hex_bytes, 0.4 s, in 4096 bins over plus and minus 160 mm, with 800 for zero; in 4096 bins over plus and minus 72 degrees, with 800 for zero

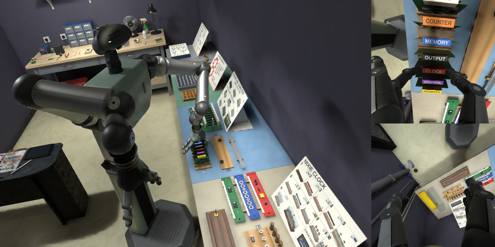R -211 604 471, 0 100 0, 34 0 94, 126, tips 0 -75 145, 23 74 147, 0 74 147, -23 74 147. L -56 1087 1194, 0 100 3, 99 0 13, 54, tips 0 38 145, 23 -99 132, 0 -34 146, -23 -100 131. Base. Camera 1188, -8 59 80, 99 13 0

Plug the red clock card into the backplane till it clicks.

8008008008008008000008008008008008008008008008008008008007FE809829800800800C038007817E580082881B8008C07DA800809811800800800
